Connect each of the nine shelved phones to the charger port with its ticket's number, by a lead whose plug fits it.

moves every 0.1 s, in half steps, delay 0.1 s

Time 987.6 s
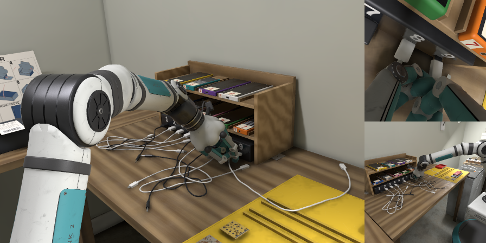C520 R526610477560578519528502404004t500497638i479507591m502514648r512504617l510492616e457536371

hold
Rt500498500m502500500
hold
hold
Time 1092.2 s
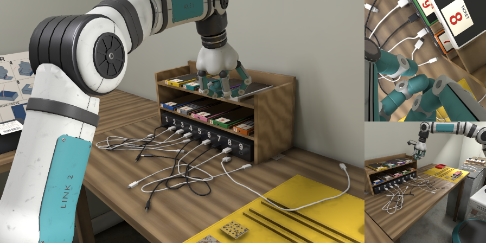C520 R521565473512596525570510429025t500472633i480507593m516523633r505504631l501493630e465517368

Rr503484483l511512484
Rr502484483l510513484
R499500497r501484483l509513483
R499516497503500499500r500484483l509514483
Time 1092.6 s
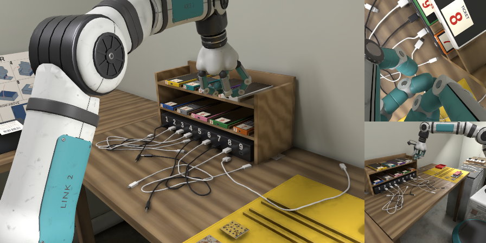C520 R521565473512596525570510429029t500472633i480507593m516523633r511501624l508492624e465517368

R499536497505502498500r499484483l508514483
R500560496508502498500r499484483l508515483
R500578496513500498500r498484483
R500586496514500496500r498484483l507515483
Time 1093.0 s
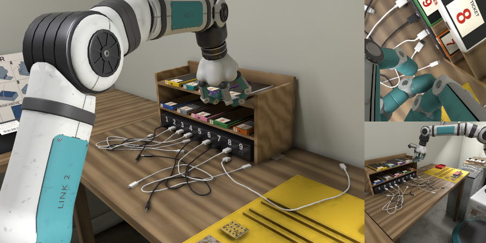C520 R521576473513595529569512429030t500472633i480507593m516523633r513501620l510491619e464514365

R497586496514500496500
R497586496514500496500r497484483l507515483
R499584497513500498500r497484483
R499568497511502497500
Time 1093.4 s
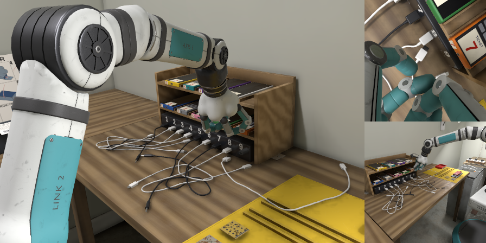C520 R521596473516591539569518430031t500472633i480507593m516523633r514501618l511491618e463513363

R500548496508502498500l507514483
R497522496r497484483
R499504497
hold
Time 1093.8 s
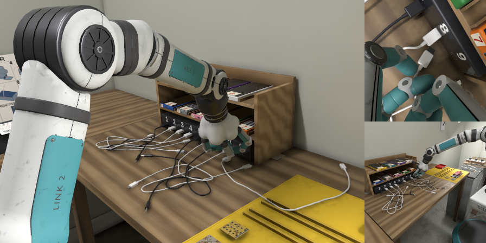C520 R521605473517589543569520430031t500472633i480507592m516523633r514500617l511490617e463514363

hold
Ri501500501r498487487l505512488
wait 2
Rm496494502
hold
Rm492489492
Rm492489491
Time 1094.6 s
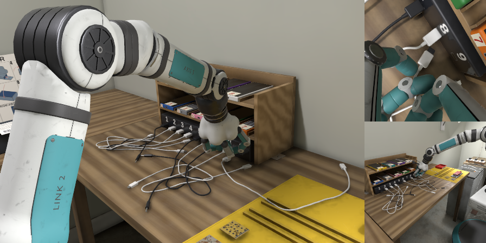C520 R521605473517589543569520430027t500472633i480507592m513518634r514501617l511490617e463514363

Rm492490491
Rm493490490l505512488
Rm493490490
Rm492491490l505512488
Rm492491490
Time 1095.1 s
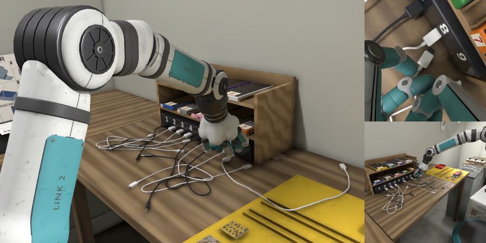C520 R521605473517589543569520430022t500472633i480507591m509511630r514500616l511490616e463514363

Rm492491490l505512488
Rr497488488
Rm492491490
R499500497m496496496r499495495l502505495
R501508503
R502520508500502500500
R504530514m496496496
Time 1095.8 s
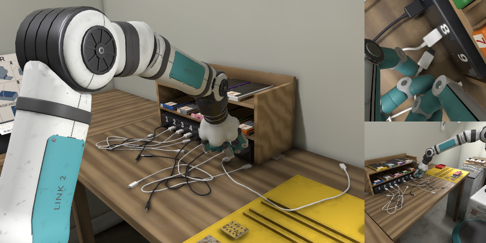C520 R522606474517589542569520430021t500472633i480507591m509511631r514500616l511489615e464514364

R504534514500504500500
R504530509
R502520505
R502510501
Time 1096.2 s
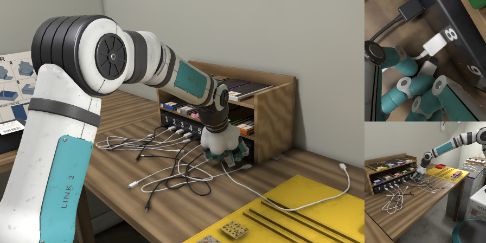C520 R523614477518589542567520429021t500472633i480507591m509510631r514500616l511489615e466517369

R501504498
hold
R499500497
hold
hold
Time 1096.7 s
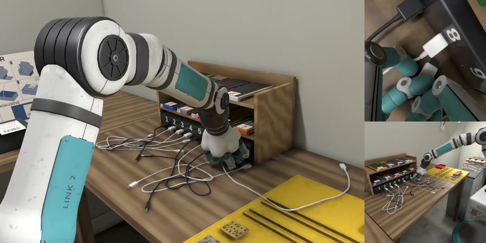C520 R523615477518589542567520429021t500472632i480507591m509510631r514500616l511489615e466517369

Rt500506500
Rt500504503
Rt500504503
Rt500509496
Rt500510496
